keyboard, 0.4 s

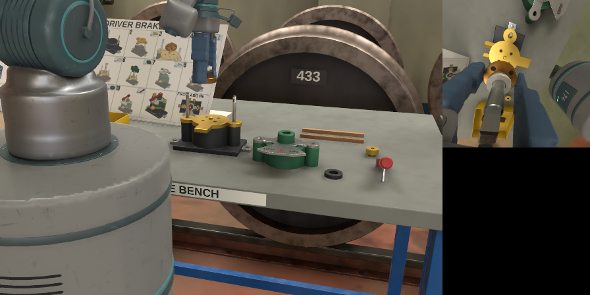R -46 227 1112, -5 99 -11, -27 -12 -96, 57. Camera 1251, 0 33 94, 100 -1 0

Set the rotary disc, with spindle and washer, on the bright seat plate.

> d11 f43 s4 x14
